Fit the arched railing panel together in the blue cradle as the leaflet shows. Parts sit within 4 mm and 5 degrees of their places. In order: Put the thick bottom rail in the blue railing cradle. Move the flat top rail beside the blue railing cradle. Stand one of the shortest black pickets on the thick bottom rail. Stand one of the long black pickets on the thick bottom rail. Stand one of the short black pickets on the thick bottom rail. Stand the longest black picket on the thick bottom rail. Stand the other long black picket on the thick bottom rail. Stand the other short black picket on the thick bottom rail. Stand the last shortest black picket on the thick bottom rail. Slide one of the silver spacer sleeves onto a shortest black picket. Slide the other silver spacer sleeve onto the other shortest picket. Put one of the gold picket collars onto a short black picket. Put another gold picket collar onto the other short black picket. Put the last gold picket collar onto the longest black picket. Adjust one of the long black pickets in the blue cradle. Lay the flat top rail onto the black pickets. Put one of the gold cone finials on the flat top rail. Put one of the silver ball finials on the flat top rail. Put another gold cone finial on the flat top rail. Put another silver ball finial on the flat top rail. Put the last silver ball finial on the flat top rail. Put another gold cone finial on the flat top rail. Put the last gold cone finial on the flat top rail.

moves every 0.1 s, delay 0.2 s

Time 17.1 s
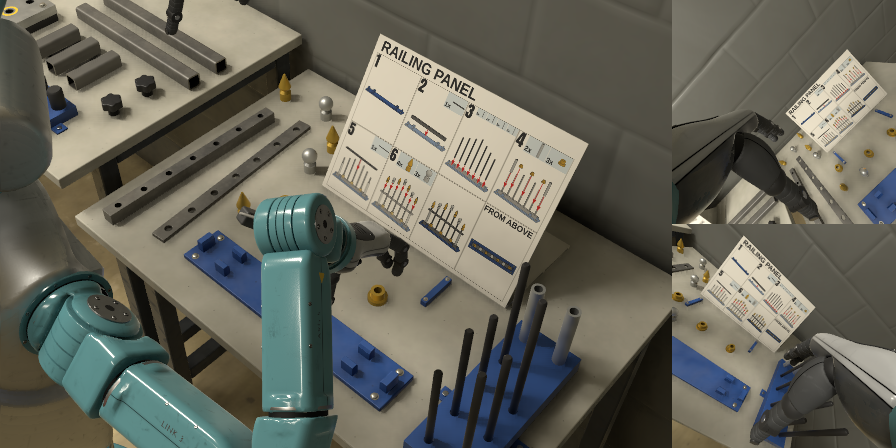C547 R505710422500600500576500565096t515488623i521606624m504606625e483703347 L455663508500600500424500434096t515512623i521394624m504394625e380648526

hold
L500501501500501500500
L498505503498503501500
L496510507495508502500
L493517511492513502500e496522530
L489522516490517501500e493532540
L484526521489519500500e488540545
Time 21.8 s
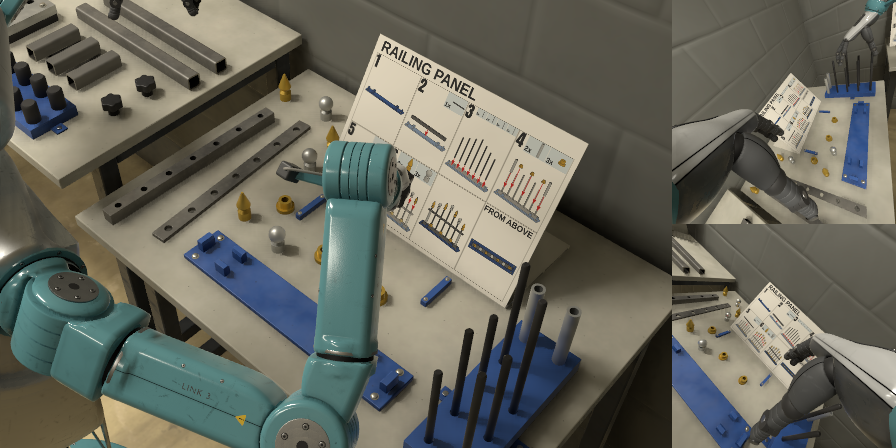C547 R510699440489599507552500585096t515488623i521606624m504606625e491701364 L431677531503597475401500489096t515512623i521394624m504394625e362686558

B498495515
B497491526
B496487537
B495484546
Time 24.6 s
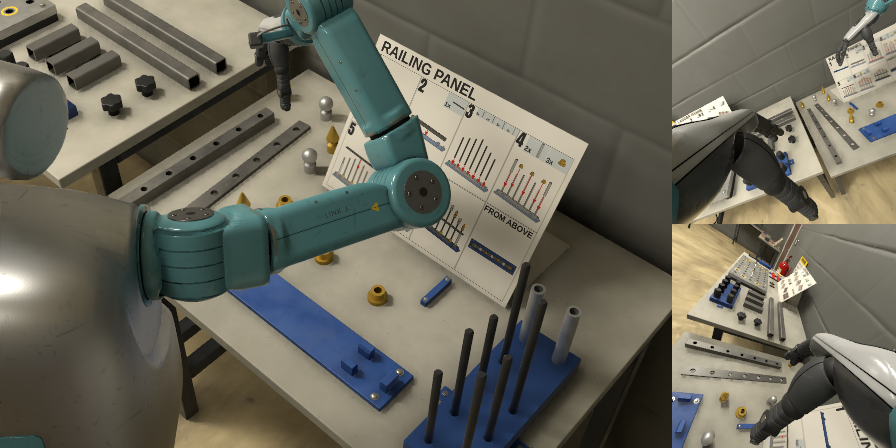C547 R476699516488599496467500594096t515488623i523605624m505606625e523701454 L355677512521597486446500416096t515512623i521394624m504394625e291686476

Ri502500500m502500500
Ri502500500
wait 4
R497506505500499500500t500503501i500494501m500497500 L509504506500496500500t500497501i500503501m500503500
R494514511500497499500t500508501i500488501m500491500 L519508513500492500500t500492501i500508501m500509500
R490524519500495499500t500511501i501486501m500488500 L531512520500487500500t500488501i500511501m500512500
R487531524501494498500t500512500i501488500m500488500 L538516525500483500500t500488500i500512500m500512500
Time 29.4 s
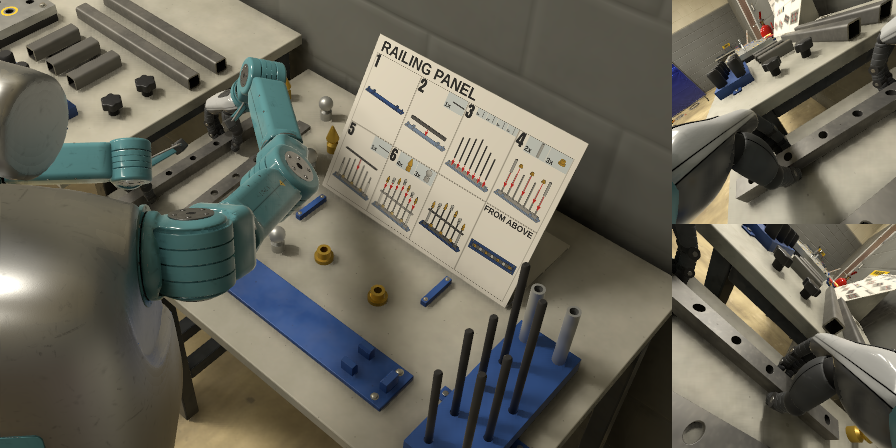C547 R446775568500600500429500570025t515526625i524566626m507566625e478723484 L411774532518596519571500430024t515472625i521434626m504433625e351718484

Rt500507498i500497499m500498499 Lm500505500
Rt501518494i499492497m499493496 Li500504499m499500500
Rt503528490i498487495m499489494 Lt501488497i500511497m500503498
Rt503529489i498487495m499488494 Lt502478494i499516495m500506497
Rt503528490m499488495 Lt503472490i499520492m500509496
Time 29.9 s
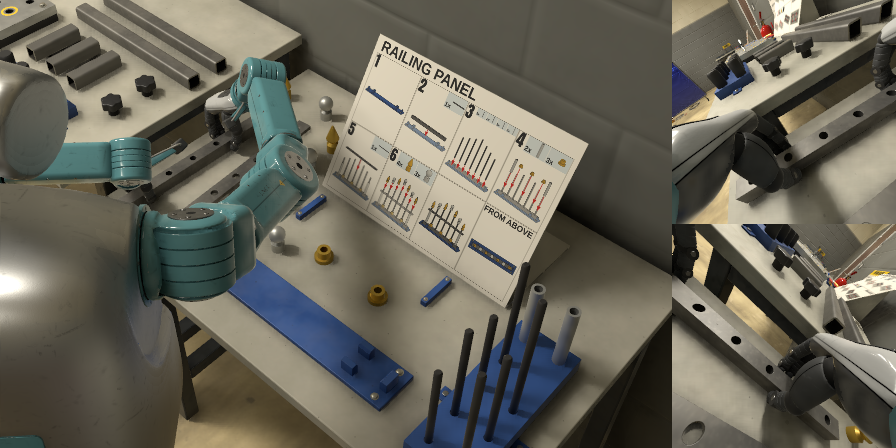C547 R446775568500600500429500570020t515528624i524563625m506563625e478723484 L410774532518596519572500430023t515474624i521437626m504436625e351718484

R500497500 L501498499
R500494500 L500494499i499520492
R500489500 L500490500m501509497
R500485500 L500486500
R500480499501501500500 L500482499501501500500e497488504
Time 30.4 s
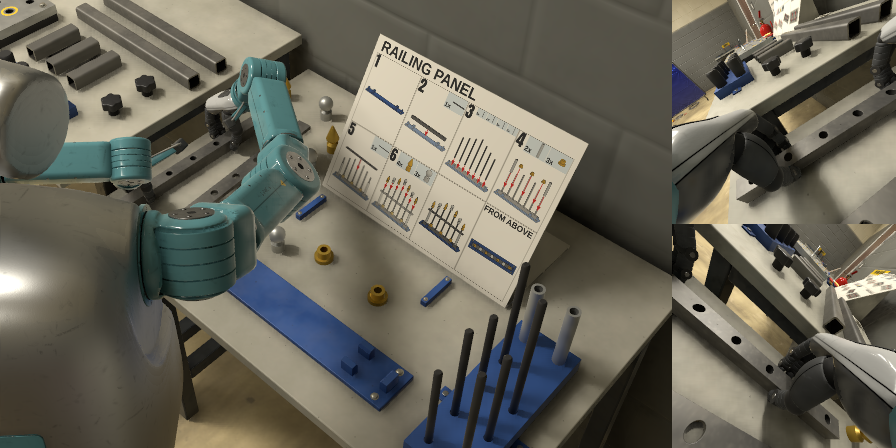C547 R447774568500600499429501570019t515529624i524563625m506564625e479724484 L411773532518597518572499430019t515472624i522438626m504437625e351717485

R501477497500503500500 L499477499500503500500
R504469492500506500500 L497472499500506500500
R507465485500510500500 L495468498500510500500
R508462479501513501500 L492465499501514500500
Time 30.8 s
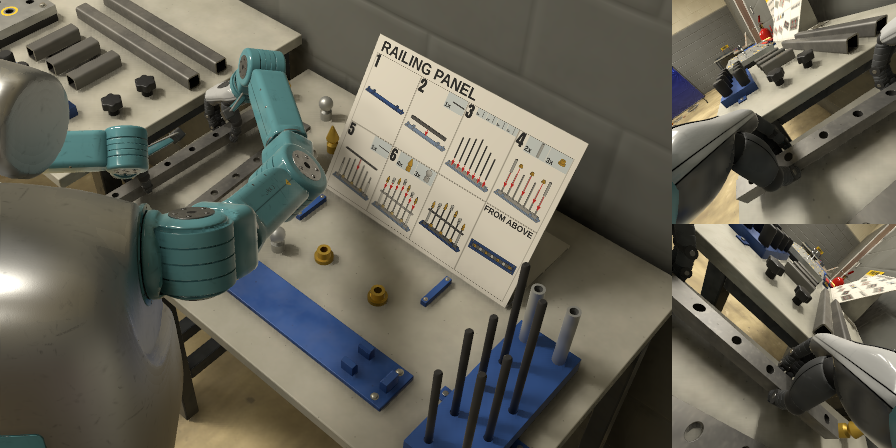C547 R448766567501600500432501573019t515529624i524563625m506564625e483722482 L410765532519597517569499427019t516472624i522438626m505437625e348713487

R508461477500516501500 L490462500500517500500
R505460477500517500500 L488462502500518500500e469477506
R502461478500518500500 L486462505500518500500e468477504
R499463479500518500500 L485464508500518500500e468479502
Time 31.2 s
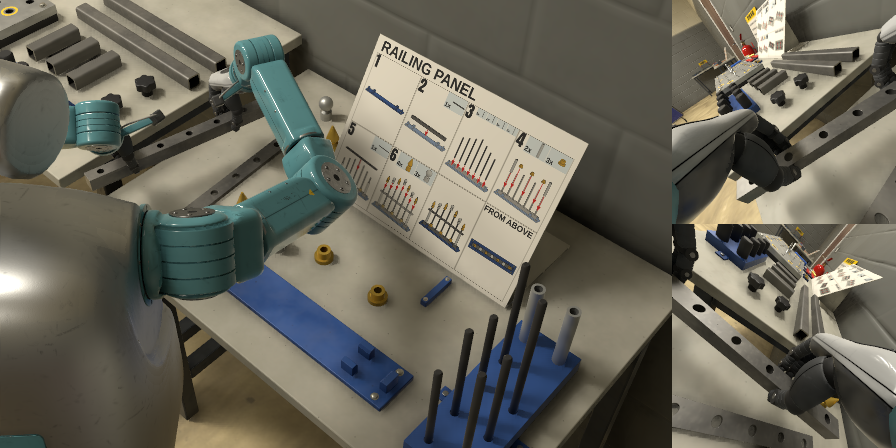C547 R451753559500600500447500584019t515529624i524563625m506564625e492723477 L407753532522597514553500415019t516472624i522438626m505437625e340708489

R496464480500518500500 L484465510500518499500e469481500
R493466481500517500500 L483469511500517499500e470483498
R491470481500517500500 L483473511500517500500e472486496
R490478482500516500500 L484480510500516500500e475491495
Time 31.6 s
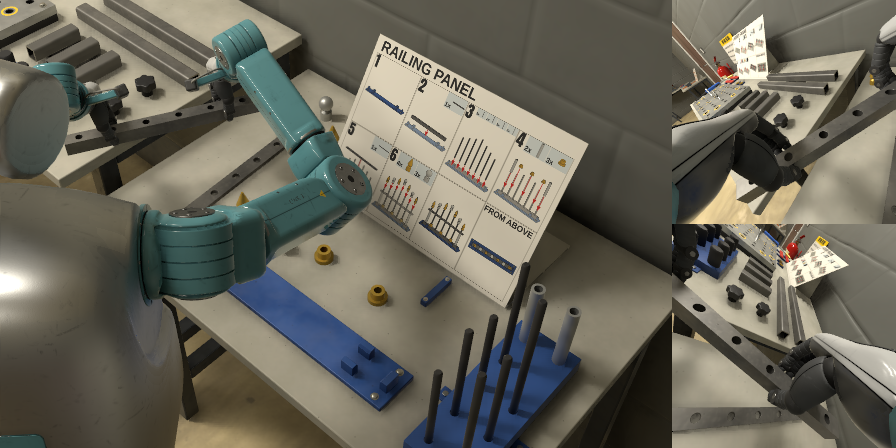C547 R450738550500600500473500596019t515529624i524563625m506564625e498720475 L400738536525596507527500404019t516472624i522438626m505437625e324697490

R489486484500514500500 L485486509500514499500e478495495
R490492487500511500500 L488493506500511499500e483498496
R492493490500508500500e496498503 L491495504500508500500e489499497
R495494494500505500500e498497502 L495496502500505500500e494499498
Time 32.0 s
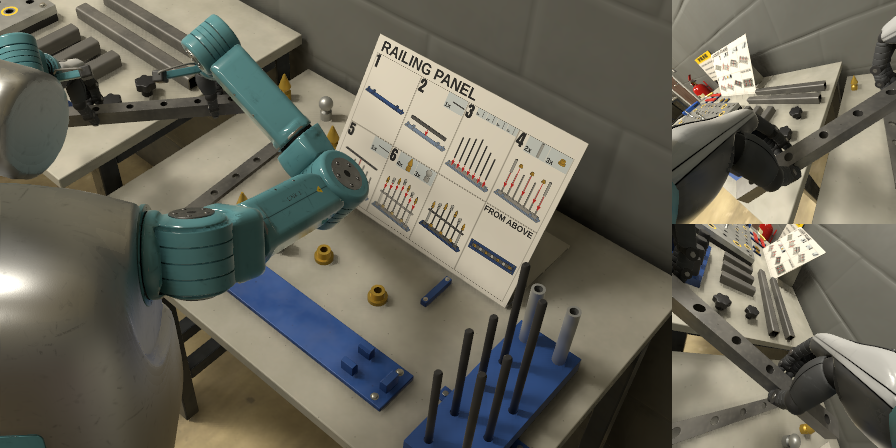C547 R446733543500600501493500600019t515529624i524563625m506564625e496720477 L394732540526596502507500400019t516472624i522438626m505437625e315695488

R498495497e499498501 Le497499499
Re500500501
hold
hold
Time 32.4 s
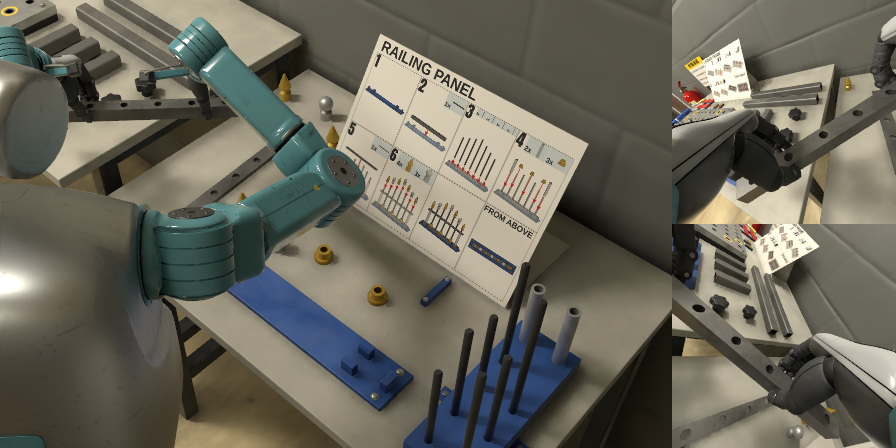C547 R444733542500600500498500600019t515529624i524563625m506564625e495720477 L393732541526596500503500400019t516472624i522438626m505437625e313695487

hold
hold
R499496499
R499496498 L500497498
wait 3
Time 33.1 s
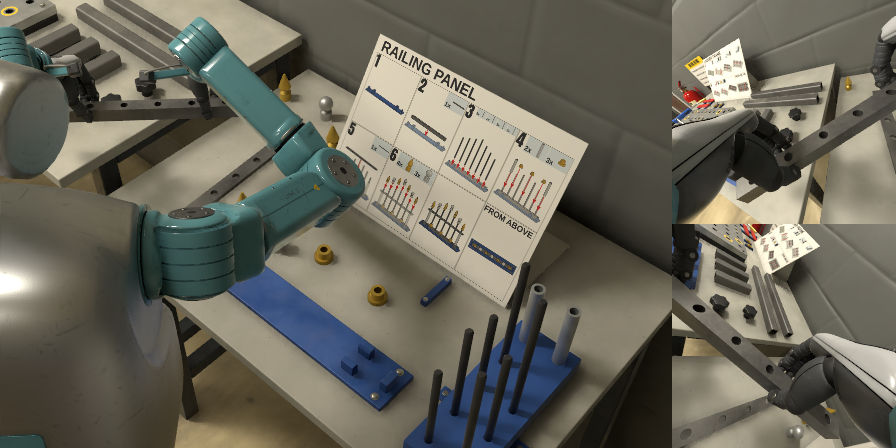C547 R444733542500600500498500600019t515529624i524563625m506564625e495720477 L393732541526597500503500400019t516472624i522438626m505437625e313695487

B500501497
B499503490
B497505478
L500497498 B495508467
B493511456
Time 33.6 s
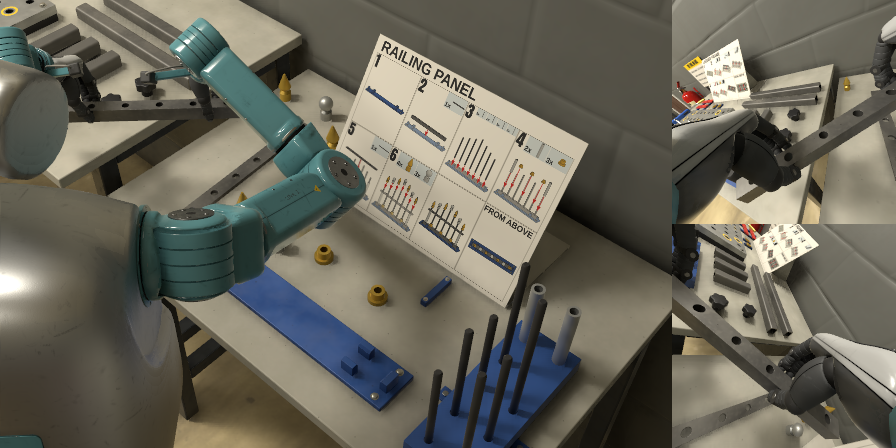C547 R446733541500600500499500600019t515529624i524563625m506564625e495720476 L394732541526596500502500400019t516472624i522438626m505437625e314695488

B492514447
B491516439
B490517433
B490518428
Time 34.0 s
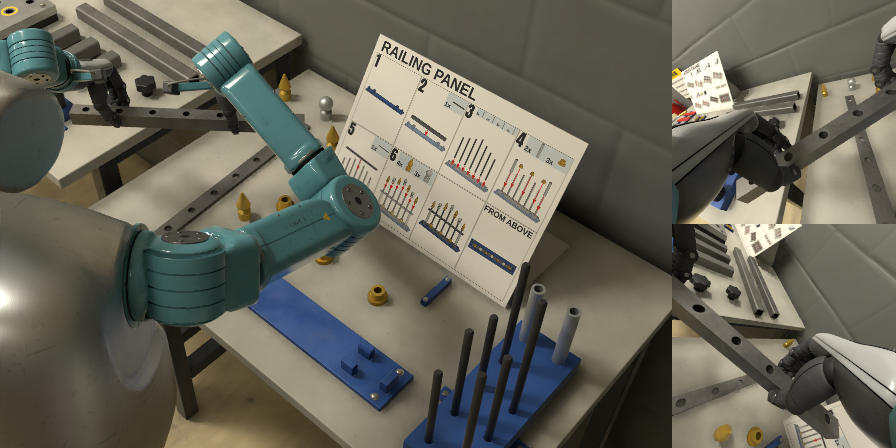C547 R459733531500600500512500599019t515529624i524563625m506564625e501720460 L409732537526596497489500401019t516472624i522438626m505437625e322695495

B490520424
B490520423
B489520423
Ri498486495m500487494 B489519425
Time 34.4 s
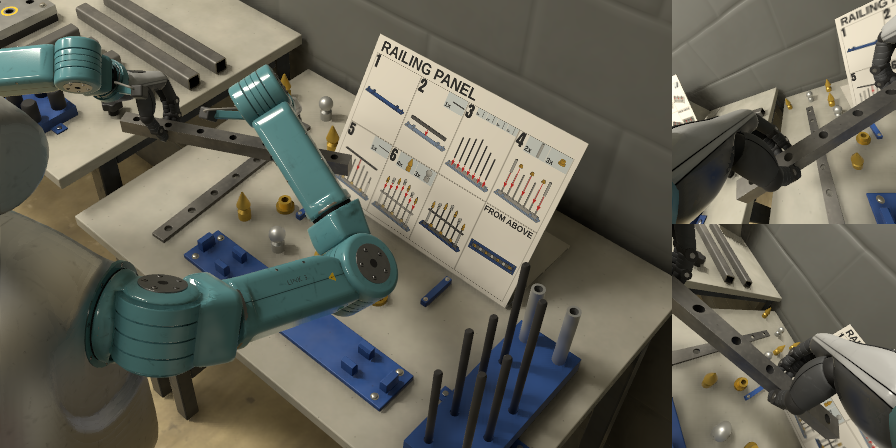C547 R482733506500600500536500593019t515529624i524563625m506564625e504720423 L434732525524597490465500406019t516472624i522438626m505437625e343695507

B490518429
B491517435
B492515442
B493512450
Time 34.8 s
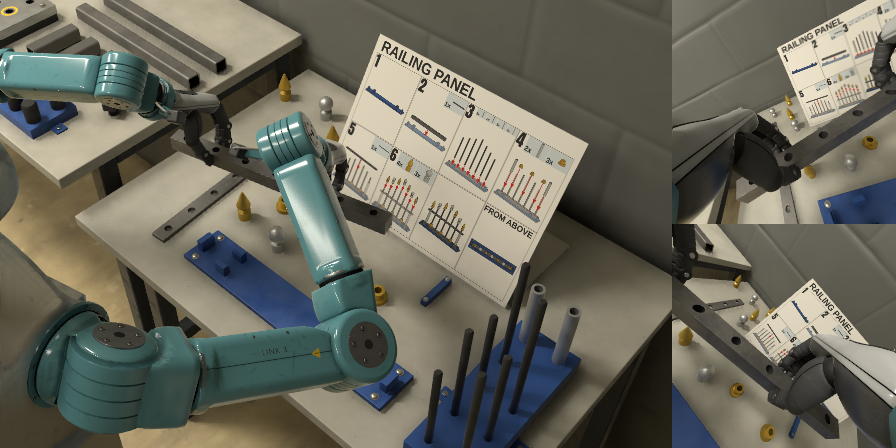C547 R497733480500600500556500583019t515529624i524563625m506564625e500720395 L454732508522597485445500417019t516472624i522438626m505437625e360695512

B495510460
B496508470
B497505482
B499501493
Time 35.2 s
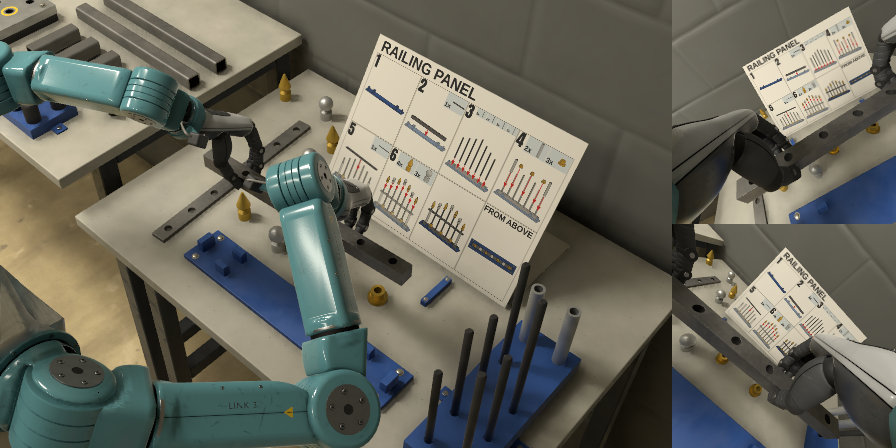C547 R503733463500600500566500575019t515529624i524563625m507564625e496720381 L464732497519597483434500425019t516472624i522438626m505437625e370695513

hold
hold
hold
hold
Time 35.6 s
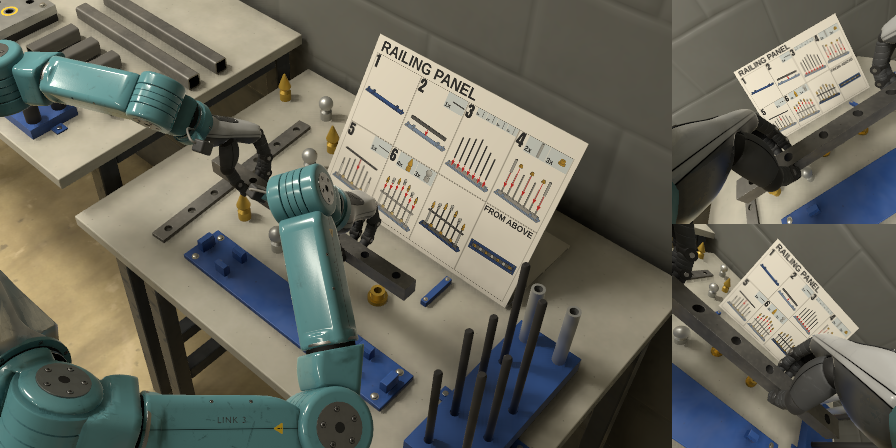C547 R504733459500600500569500573019t515529624i524563625m507564625e494720378 L467732494519597482432500427019t516472624i522438626m505437625e372695513

hold
hold
R498502497 L498503497
R496510494 L496510495
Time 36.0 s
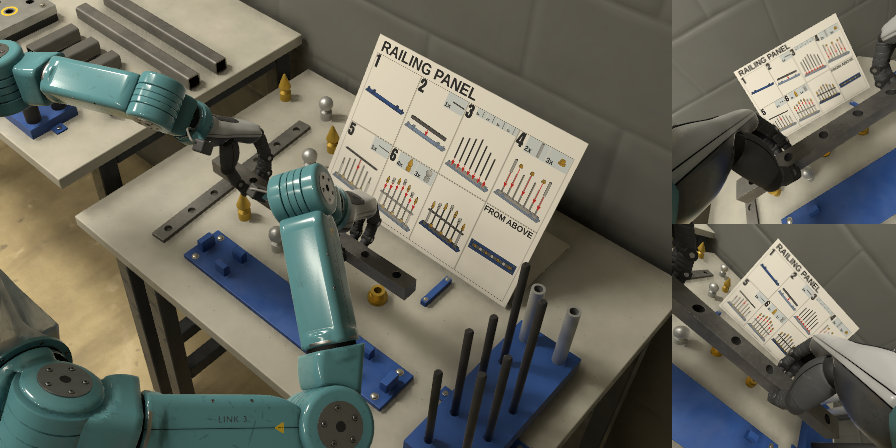C547 R504733459500600500569500573019t515529624i524563625m507564625e494720378 L466732494519596482432500427019t516472624i522438626m505437625e372695513

R493520491 L493521491
R491527489 L492528489
R489535486500501500500 L489536487i498521491
R487540485500501501500 L488540485500501501500e495521499
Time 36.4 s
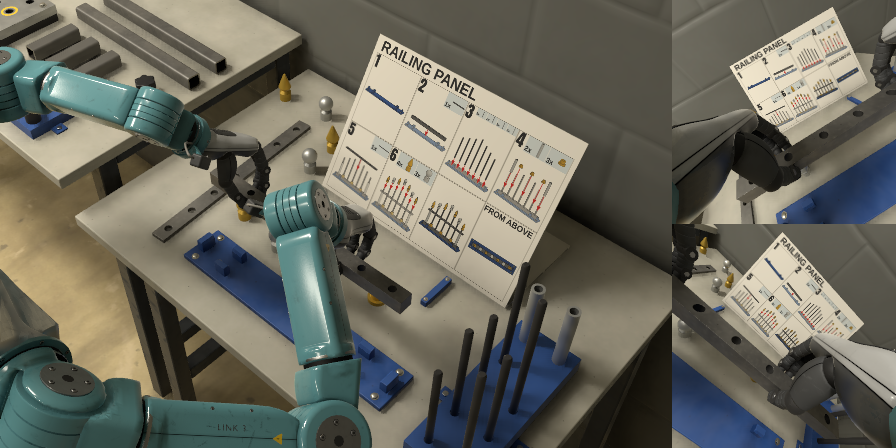C547 R502741456501600500569500573019t515529624i524563625m507564625e493725372 L464741491519596482432500427019t516472624i522438626m505437625e371700513

R488538485 L488539485e495520498
R490531487 L490532488e496517497
R493522492 L493523492e497513497
R496516496t504527490i497486495 L496516496e498509498
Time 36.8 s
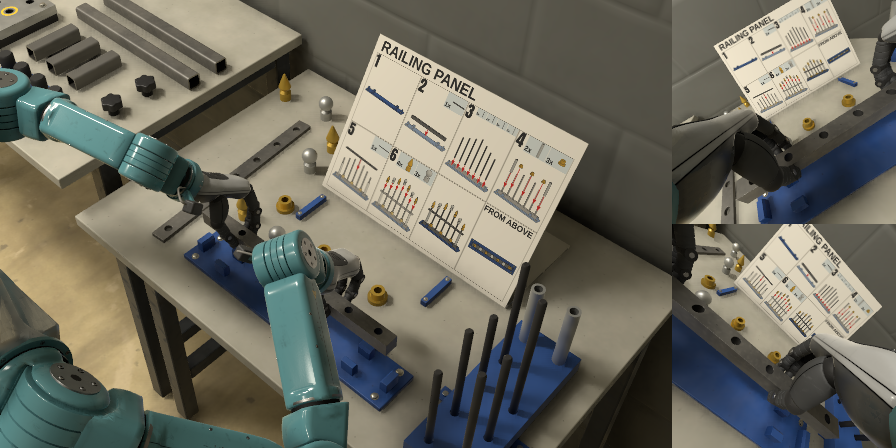C547 R497758450500600500569500572019t515529624i524563625m507564625e489732363 L460757486518597482431499427019t516472624i523438626m505437625e369709512

R499507499 L499507498e499504499
R499500499 L499501499e500501500
Le500499501
L499497500
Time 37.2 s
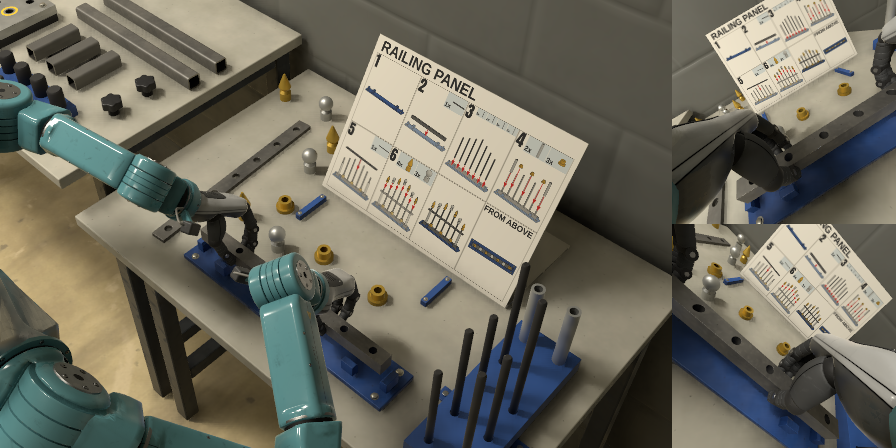C547 R496764449500600500569500572019t515529624i523563625m507564625e488734361 L459763485518597482431499427019t516472624i523438625m505437625e369712511

hold
hold
R500499500 L500500500
R500502501 L500503501500501499500
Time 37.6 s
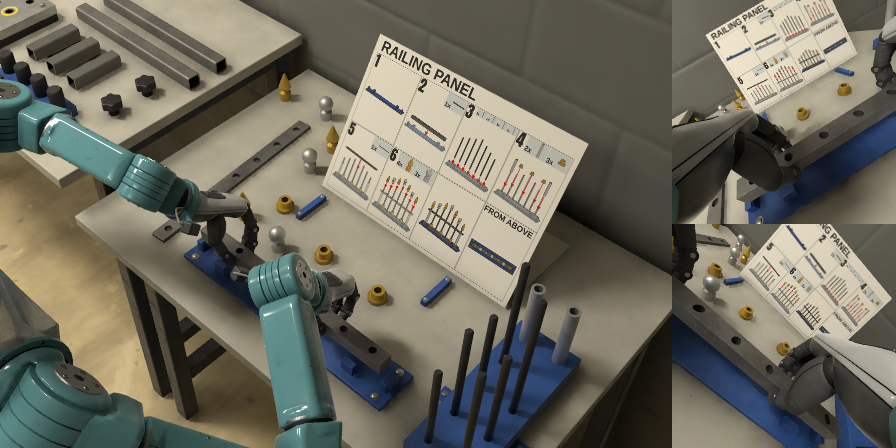C547 R496763449500600500569500572019t515529624i523563625m507564625e488734361 L459763485518597482431499427019t516472624i523438625m505437625e369712511

R500507501 L500508501
R499508500 L499510500
R499505499 L499506499
hold
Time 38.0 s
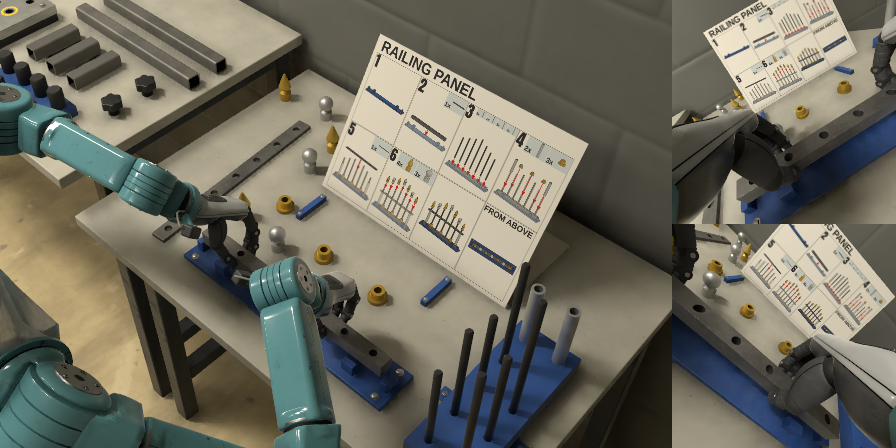C547 R496767449500600500569500572019t515529624i523563625m507564625e487735360 L459766485518597482431499428019t516472624i523438625m505437625e368714511

hold
R499502500 L499503499
R499508499 L499509499500500501500
R499511500 L499512499
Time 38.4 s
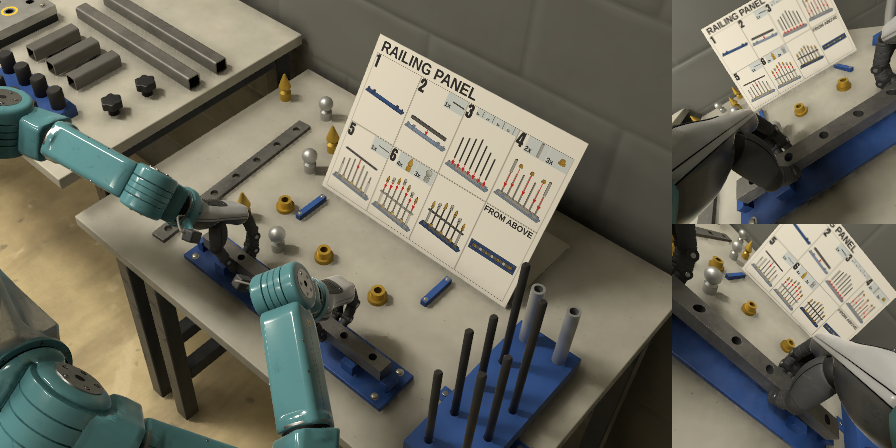C547 R496769449500600500569500572019t515529624i523563625m507564625e487735360 L459768485519597482431500428019t516472624i523438625m505438625e368715511

R500508500 L499509500
R499504500 L498505500
hold
L499501500499500500500
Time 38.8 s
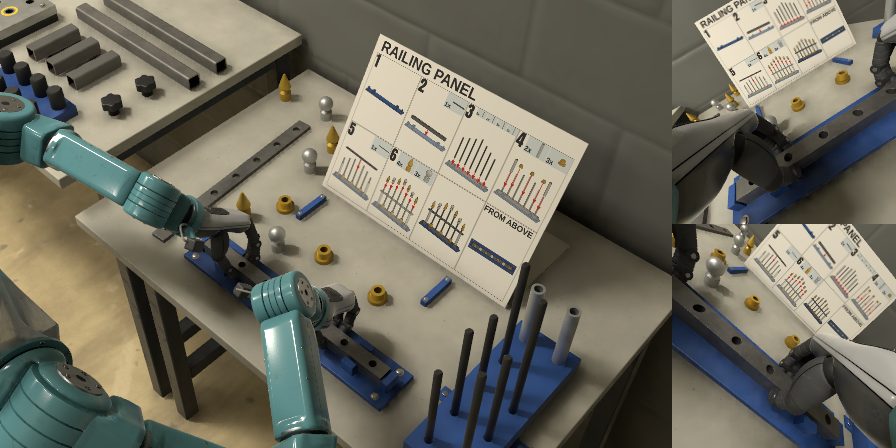C547 R496772449500600500569500572019t515529624i523563625m507563625e486737359 L459772485518597482431499428019t516472624i523438625m505437625e369717510

hold
hold
R499503500t502514496i500493498m500493497 L499503500t502486496i498511497m500504499
Rt501500500i500499500m500499500 Lt500501500i500501500m500501500
Rt500499500i500501500m500501500 Li500499500m500499500
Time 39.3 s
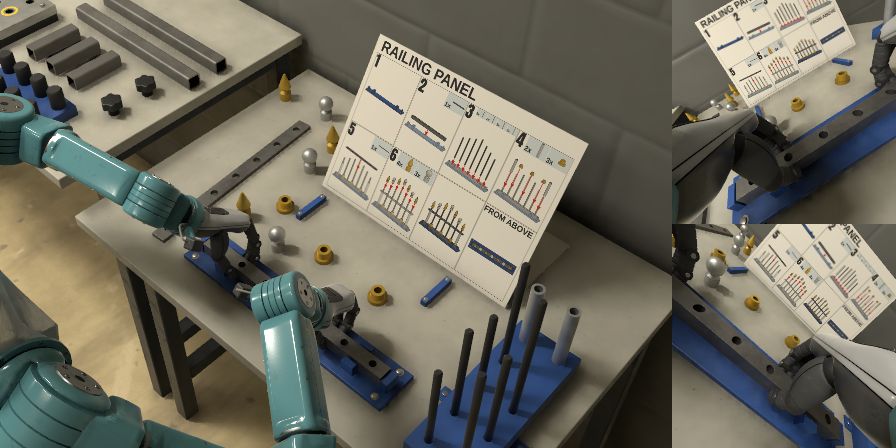C547 R496772449500600500569500572019t515529624i523563625m507563625e486737359 L459772485518597481431499428019t516472624i523438625m505438625e368717510

Rt500499500i499502500m500502500 Lt500501500i501499500m500498500
Rt500498500i500502500m500502500 Lt500501500i500498500m500497500
Rt501497500i500503500m500503500 Lt500502500i500498500m500496501
Rt501492500i500508500m500508500 L499502500t500507500i500490499m499490501
Rt501491500i501510500m500509500 Lt500505500i499491499m499489501
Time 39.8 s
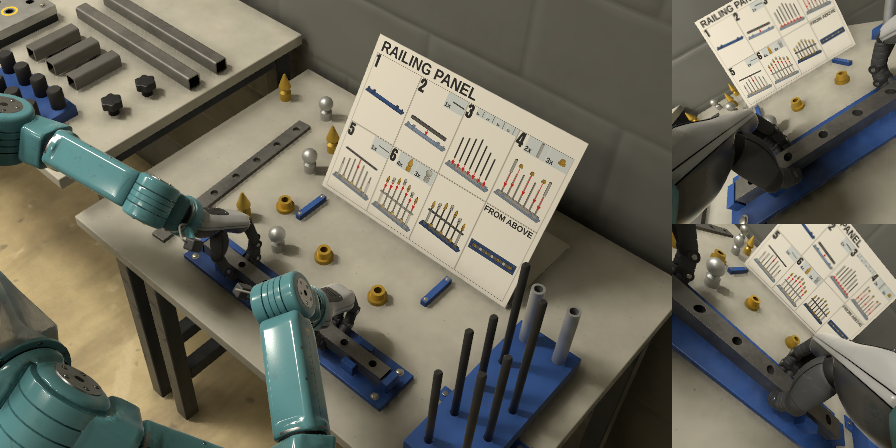C547 R496773449500600500569500572024t514527624i523566625m507566625e486737359 L459772485518597481430499428024t516475624i523435626m506436624e368717510

Rt501492500i501509500m500508500 Li499494500m498488501
Rt501494501i501506500 Li499499500m498490501
hold
Rt500500501 Lm499494502
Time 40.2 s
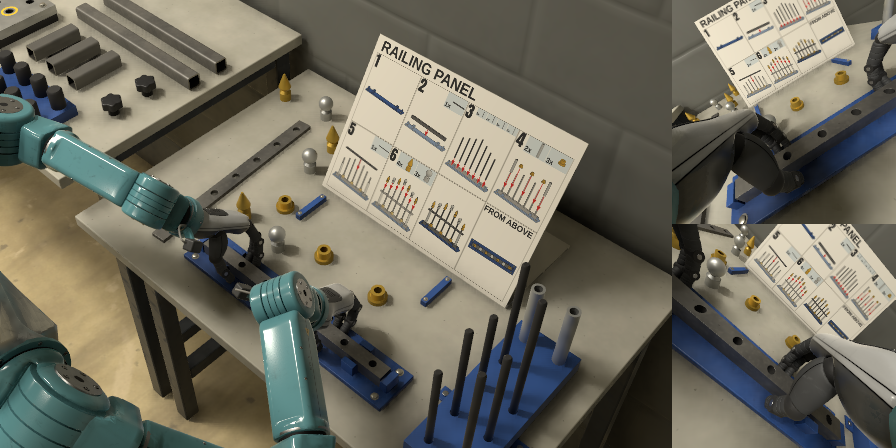C547 R496773449500600501569500572040t515520624i523575625m507574625e486737359 L459772484518597481430499428037t515480624i522427625m505429624e368717510

Rt500508499i500496500m500497500 Lm499495502
Rt501516497i499492499m499492498 Lt500499500
Rt502522495i499489499m499490498 Lm499496502
Rt501514497 L499501502
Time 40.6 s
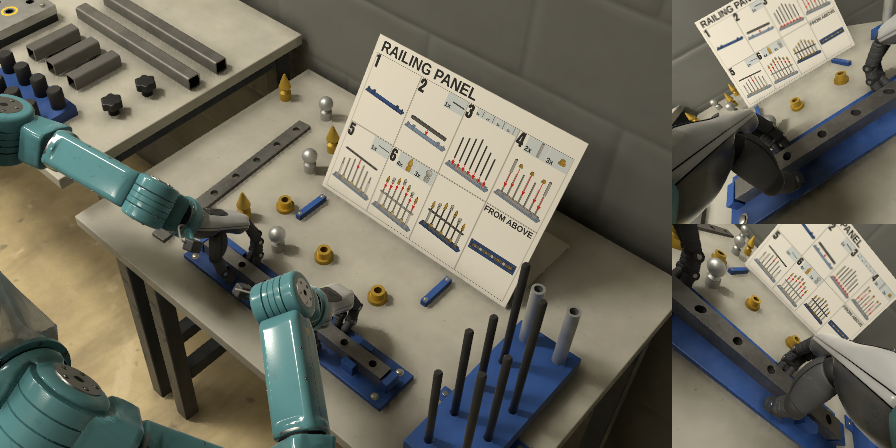C547 R496773449500600500569500572033t515525624i523574625m506573624e486737359 L459772484518597481430499428039t515480624i522427625m504425624e368717510

Rt500507499i500496500m500497500 L499495502m499497502e501493502
Rt500502500i500501501m500500501 L500488502m500498502
Rt499494501i501505501m501504502 L500479501
L500475501500499500500m500502500
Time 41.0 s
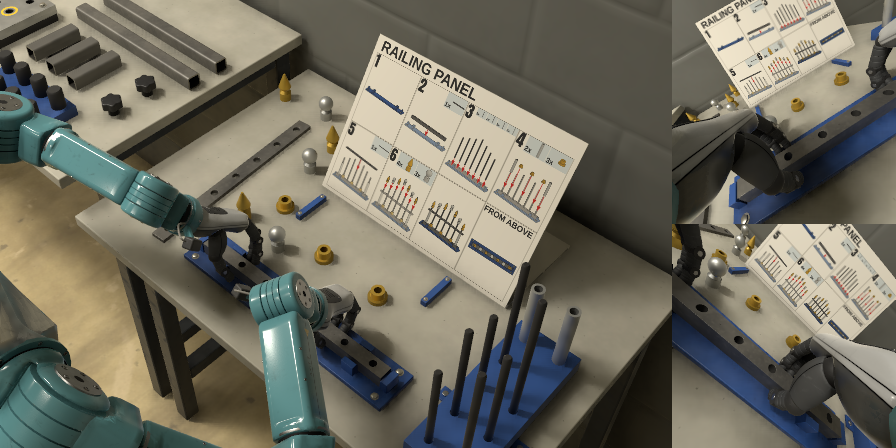C547 R496773449500600500569500572022t516530623i523567624m506567624e486737359 L459769485518597481431499428040t515479624i522427625m503422627e368715510

L500479503500497500500m500503499
Rt500494501m500503501 L500485505500496500500m501504499
L500492504500497500500m501503499
L500497502
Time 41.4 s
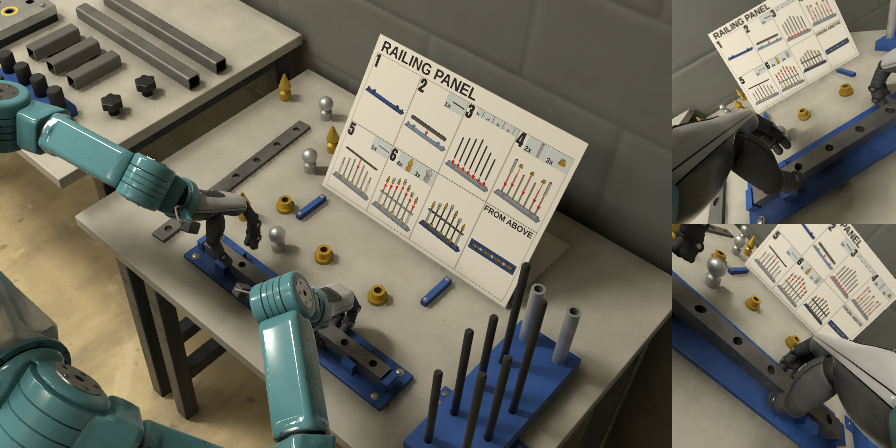C547 R496773450500600501569500572030t515526624i524571625m507570625e486737359 L459761486519597482433499426038t515479624i522427625m504425626e369712511

hold
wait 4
L501501501
hold
hold
